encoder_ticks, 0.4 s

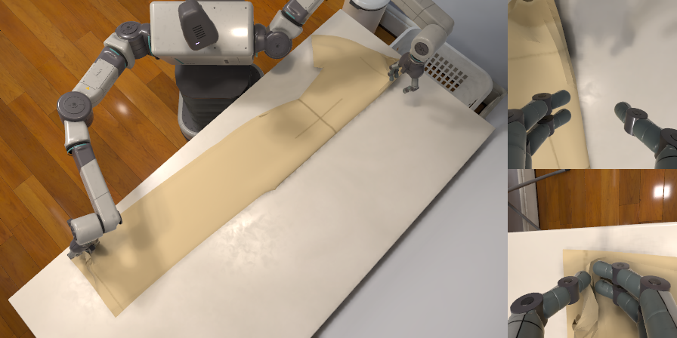R joints 128 29 -111 57 81 -85 -106, 884 -407 28, 17 -40 -90, -67 62 -41, 2, tips 0 -10 143, 12 9 144, -12 10 145. L joints 63 147 -64 95 -48 79 -14, 295 706 140, 0 0 -100, 85 53 0, 47, tips 0 33 146, 12 -31 146, -12 -31 147. Torso joints 41. Camera 1018 182 1351, -31 0 -95, 0 100 0
3502,2374,788,2697,2967,1085,840,2,0,-10,143,12,9,144,-12,10,145,2767,3724,1317,3124,1507,2948,1884,47,0,33,146,12,-31,146,-12,-31,147,41

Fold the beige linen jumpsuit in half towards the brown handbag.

3495,2351,788,2658,2975,1070,818,1,0,5,135,12,-2,140,-12,-1,140,2767,3724,1317,3124,1507,2948,1884,47,0,33,146,12,-32,146,-12,-31,147,41
